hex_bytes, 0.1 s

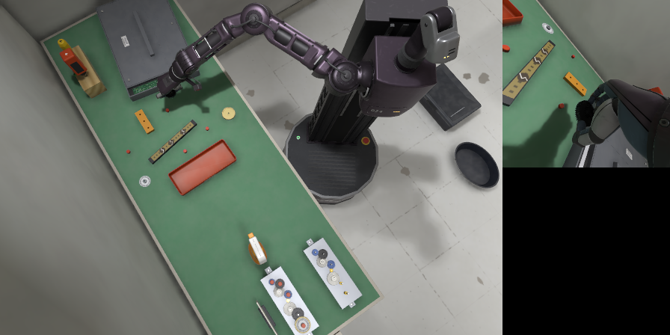R -302 1275 612, -8 98 16, -89 0 -46, 22, tips 14 16 91, 14 62 92, 5 37 57, -8 35 50, -18 34 45. Base. Camera 2234, 0 97 25, 100 0 0

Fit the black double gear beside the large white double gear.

8047FC7FC800800800EA48008008008008008008008008008008008008008008008679427D9
